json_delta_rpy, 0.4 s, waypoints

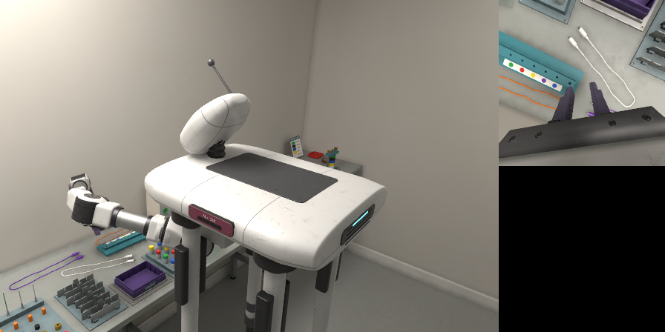R 814 26 136, -22 -15 -97, -60 80 1, 29. Base. Camera -480 703 966, 56 -75 -35, -78 -62 6

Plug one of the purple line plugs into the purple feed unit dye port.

{"arm": {"position": {"x": 40.3, "y": 55.4, "z": -35.9}, "rotation": {"roll": -1.8, "pitch": 2.8, "yaw": 41.9}}, "base": {"forward": -0.1, "left": 0.1, "turn_left": 0.0}}
